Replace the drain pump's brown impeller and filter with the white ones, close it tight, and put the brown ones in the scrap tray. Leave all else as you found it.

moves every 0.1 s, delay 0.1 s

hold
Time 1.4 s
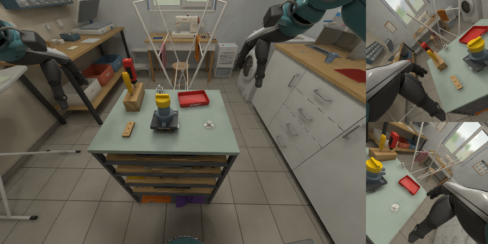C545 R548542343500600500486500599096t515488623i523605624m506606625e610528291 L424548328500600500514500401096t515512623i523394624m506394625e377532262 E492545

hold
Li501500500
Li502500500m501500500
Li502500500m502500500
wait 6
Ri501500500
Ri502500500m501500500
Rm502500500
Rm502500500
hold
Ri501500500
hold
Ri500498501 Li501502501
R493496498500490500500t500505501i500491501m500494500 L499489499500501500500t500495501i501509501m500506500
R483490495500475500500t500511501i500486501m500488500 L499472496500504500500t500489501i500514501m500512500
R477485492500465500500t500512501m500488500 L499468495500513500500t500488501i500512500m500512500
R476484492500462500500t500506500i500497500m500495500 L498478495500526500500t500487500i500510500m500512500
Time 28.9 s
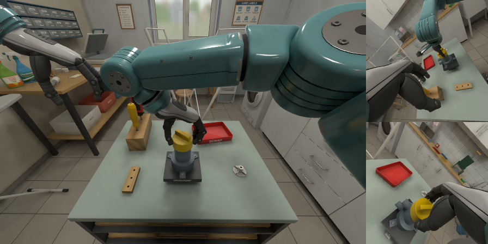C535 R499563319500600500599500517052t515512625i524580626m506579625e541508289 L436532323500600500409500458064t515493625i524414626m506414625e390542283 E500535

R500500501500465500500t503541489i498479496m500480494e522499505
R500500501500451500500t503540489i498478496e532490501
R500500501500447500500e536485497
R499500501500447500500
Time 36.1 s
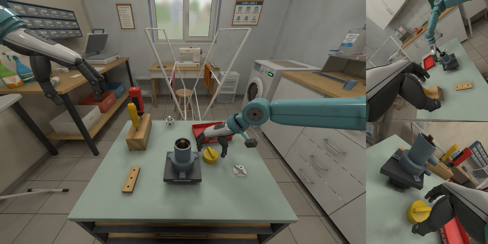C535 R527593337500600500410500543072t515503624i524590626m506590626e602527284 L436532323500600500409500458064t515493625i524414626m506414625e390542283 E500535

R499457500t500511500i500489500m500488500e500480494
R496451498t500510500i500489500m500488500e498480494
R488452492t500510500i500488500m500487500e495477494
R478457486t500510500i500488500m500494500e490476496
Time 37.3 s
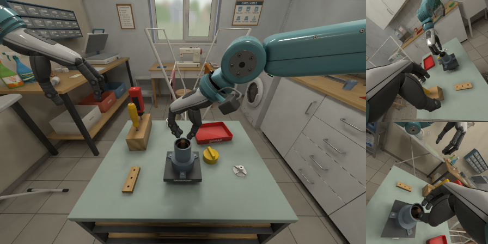C535 R500559319500600500410501543018t516531623i524564625m506564625e587502281 L436532323500600500409500458064t515493625i524414626m506414625e390542283 E500535

hold
hold
R501500501
hold
hold
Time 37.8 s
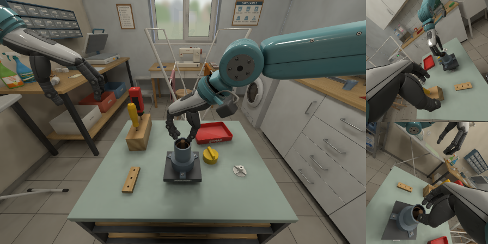C535 R499560319500600500410500543024t515527624i523566626m506566625e587502281 L436532323500600500409500458064t515493625i524414626m506414625e390542283 E500535

hold
hold
R500509500
R500516501t500502500i500497500m500498500
R500513501t500504500i500495500m500496500
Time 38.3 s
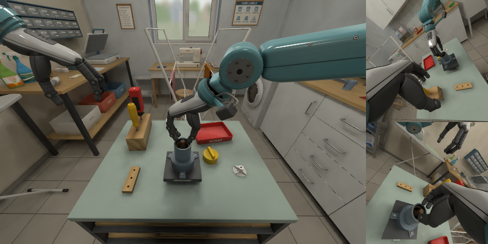C535 R499562319500600500410500543024t515527624i523566626m506566625e587502281 L436532323500600500409500458064t515493625i524414626m506414625e390542283 E500535

Ri500494500m500496500
Rt500504500i500494499m500496500
Ri500494499m500496500
Rt500503500i500495500m500495500
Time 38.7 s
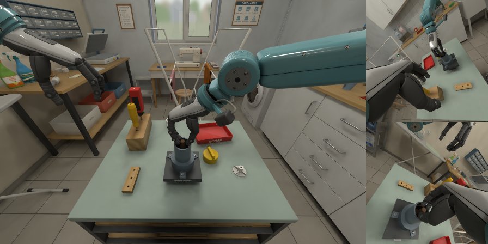C535 R499564319500600500410500543013t515532624i523559625m506561625e587503282 L436532323500600500409500458064t515493625i524414626m506414625e390542283 E500535

Rt500503500m500495500
Rt500503500i500496500m500495500
Rt500499500i500495500m500495500
Rt500501500i500499500m500499500
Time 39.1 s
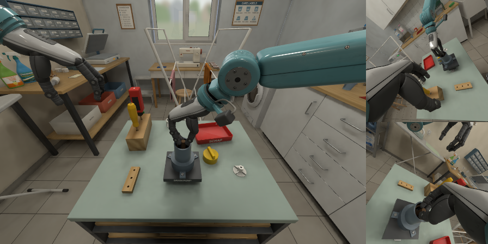C535 R499564319500600500410500543007t515533624i524555626m506556626e587503282 L436532323500600500409500458064t515493625i524414626m506414625e390542283 E500535

Rt500506499i499499499m500499499
Rt501511497i499498498m500498498
Rt501511497i499496498m500496498
Rt501510497i499494498m499494498
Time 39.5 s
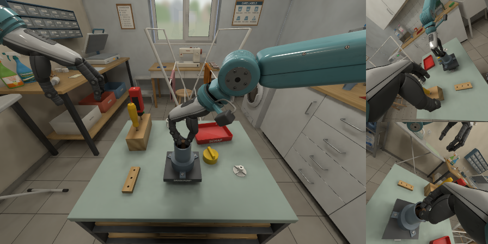C535 R499564319500600500410500543005t515535624i524555625m507556625e587503282 L436532323500600500409500458064t515493625i524414626m506414625e390542283 E500535

hold
hold
R500487500 L505502521500488500500e498491498
R500473500 L509504542501475499500e499485498
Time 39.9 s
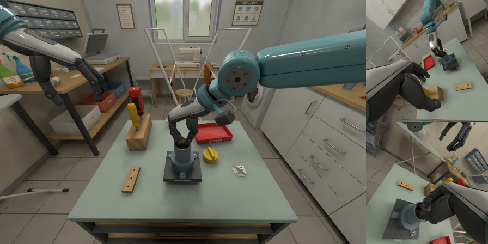C535 R499564319500600500410500543004t515535624i524554625m506555625e587503282 L436532324500600500410500457064t515493625i524414626m506414625e390542283 E500535

R500466500 L510505550502470499500e506486504
R501466502 L510505550502470499500e514489511
R507474515 L511505551502470499500
R514485529e501506504 L512505552502470499500
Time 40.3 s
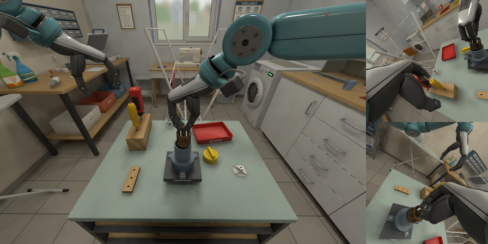C535 R500550320500600500410500543004t515535624i524554625m506555625e587500280 L441534345501600501436501423064t515493625i524414626m506414625e393536285 E500535

R520502540e500514510 L512504552502469499500
R523516546e500523515 L511504551502469500500
R525523548e499526516 L511505551502470500500
R525523548e496525515 L511506549503471500500
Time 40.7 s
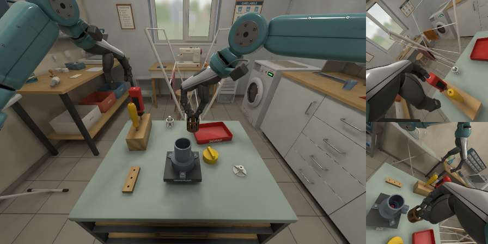C535 R509552337500600499410500543004t515535624i524554625m506555625e587506284 L445536367501600502476502403064t515493625i524414626m506414625e405531292 E500535

R524523547e491524515 L509514538503477500500
R523525546 L506522525502485500500
R520530540 L502517513501492500500
R516536532
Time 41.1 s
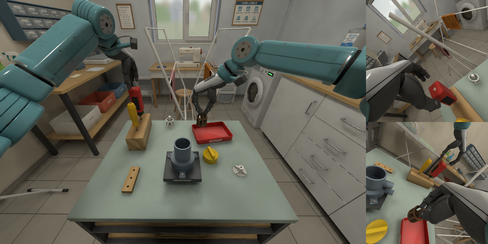C535 R519562357500600499410500543004t515535624i524554625m506555625e583517291 L449543381500600504505504400064t515493625i524414626m506414625e420529297 E500535

R509542518 L500500500
R503543507e500518504
R500527501e503511501 L500501500
R500509500e502503499
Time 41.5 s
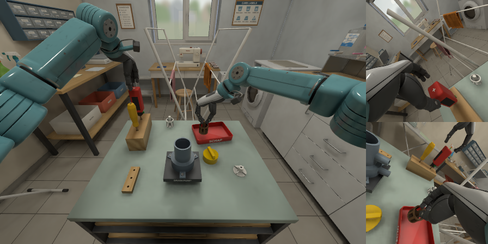C535 R522580364500600499410500543004t515535624i524554625m506555625e581528295 L449543381500600505506505400064t515493625i524414626m506414625e420530297 E500535

hold
R500499500
hold
hold
R500511501
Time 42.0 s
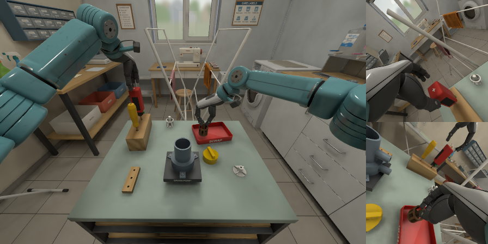C535 R522580364500600500410500543004t515535624i524554625m506555625e581529295 L449544381500600505506505400064t515493625i524414626m506414625e420530297 E500535

R499521501
R499522501
R499514501t500507498i499497499m500496498
R499507500t500502499i500499499m500499499
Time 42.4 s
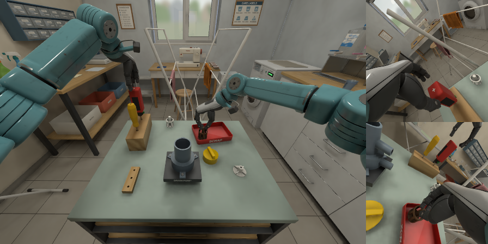C535 R522587364500600500410500543004t515535624i524554625m506555625e581533296 L449544381500600505506505400064t515493625i524414626m506414625e420530297 E500535

Rt500499500i500501500m500501500
Rt500499500i500501500m500501500
Rt500498500i500502500m500502500
Rt500498500i500503500m500503500
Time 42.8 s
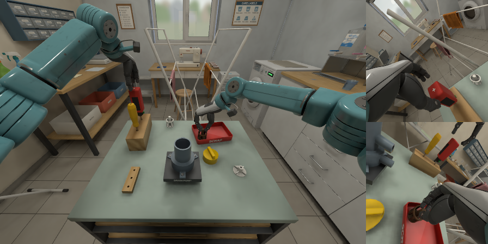C535 R522589364500600500410500543007t515533624i524555625m506556626e581534296 L449544381500600505506505400064t515493625i524414626m506414625e420530297 E500535

Rt500495500i500508500m500508500
Rt500494500i500510500m500509500
Rt500496500
hold
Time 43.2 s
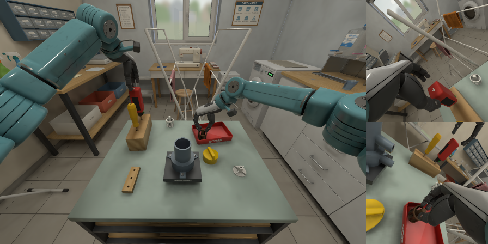C535 R522589364500600500410500543018t515529624i524562625m506563625e581534296 L449544381500600505506505400064t515493625i524414626m506414625e420530297 E500535

hold
Rm501500500
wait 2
L500509501
L501519501
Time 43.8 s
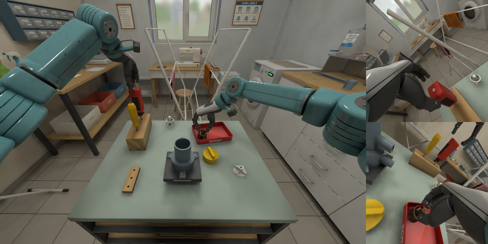C535 R522589364500600500410500543024t515527624i524566625m507566625e581534296 L449544381500600505506505400064t515493625i524414626m506414625e420530297 E500535

L501528501
L500533500
L500535500
L500534500
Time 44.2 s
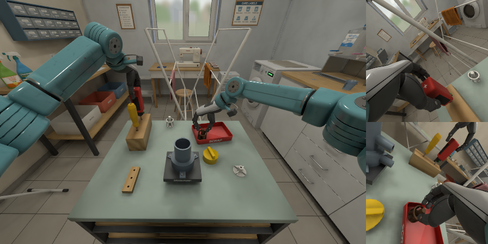C535 R522589364500600500410500543024t515527624i524566625m507566625e581534296 L449554382500600505506505400064t515493625i524414626m506414625e417537297 E500535

L501527500
L500517500
L500508499
hold
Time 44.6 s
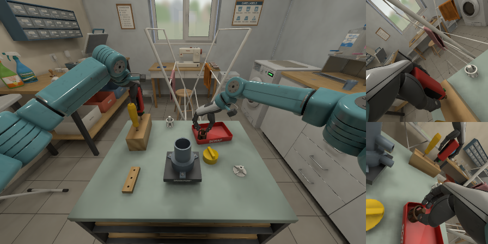C535 R522589364500600500410500543024t515527624i524566625m507566625e581534296 L449566382500600505506505400064t515493625i524414626m506414625e414544296 E500535

hold
Lt500498500i500502500m500503500
Lt500496500i500504500m500505500
Lt500496500i500505500
Lt500496500i500505500m500505500
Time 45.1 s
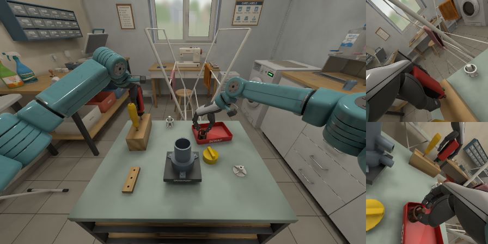C535 R522589364500600500410500543024t515527624i524566625m507566625e581534296 L449566381500600505506505400060t515491625i524416626m506416625e414545296 E500535

Lt500496500i500505500m501505500
Lt500496500i500505500m501505500
Lt500496500i500505500m500505500
Lt500496500i500505500m500505500
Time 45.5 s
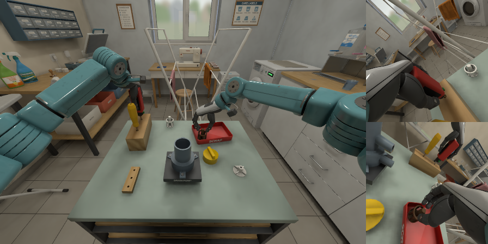C535 R522589364500600500410500543024t515527624i524566625m507566625e581534296 L449566381500600505506505400049t515486625i524422626m507422625e414545296 E500535

Lt500496500i500506500m500505500
Lt500496500i500501500m500505500
Lt500501500m500505500
Lt500495499i500504499m500502499
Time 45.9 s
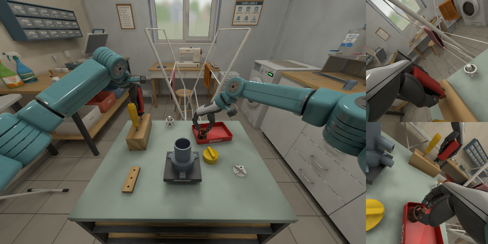C535 R522589364500600500410500543024t515527624i524566625m507566625e581534296 L449566382500600505506505400040t516483625i524427626m507428626e414545296 E500535

Lt501485497i499509498m500506497
Lt502475494i499513497m499511496
Lt502474493i499513497m499512496
Lt502474493i499514497m499513496
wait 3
R500487500t500497500i500503500m500503500 L500487501
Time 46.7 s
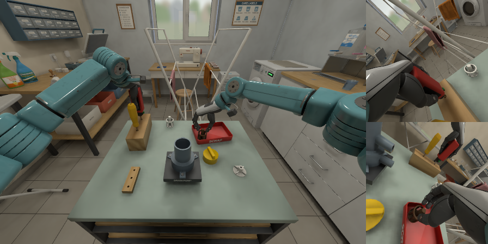C535 R522589364500600500410500543024t515527624i524566625m507566625e581534296 L449566381500600505506505400036t516480624i524429625m506429625e414545296 E500535

R499474498499500501500t500491500i500509500m500509500 L500475501
R495467491492503506500t500486500i500514500m500514500 L500466499
R489467483484507512500t500483500i500517500m500517500e501491498 L500466499
R484467478478510517500t500482500i500517500m500517500e504495498 L500466500
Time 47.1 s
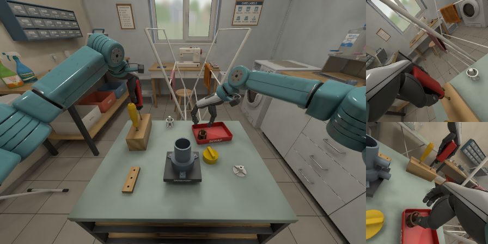C535 R520578362494599492411498546045t515517624i524577625m507577626e581531295 L449556382500600505506505400036t516481624i524429625m506429625e416540297 E500535

R481469475475511519500t500482500i500517500m500518500e507501498 L502467497500502500500
R481470473474511520500t500487500i500512500e511507498 L511471483500508500500
R480472472474511520500e515513497 L522477469501515500500
R481473472475511520500e519519496 L527484460501519500500
